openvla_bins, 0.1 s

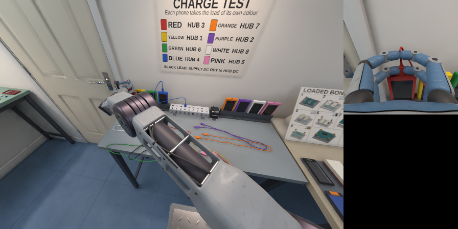R -303 -215 805, 16 -69 71, 99 12 -11, 0, tips 19 -8 130, 18 6 131, -18 13 129, -18 -10 129. Base. Head 9 42. Camera 1415, 0 -74 -67

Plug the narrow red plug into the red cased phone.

128 129 127 128 128 128 54 128 119 129 128 140 130 128 138 130 128 118 130 128 128 128 128 128
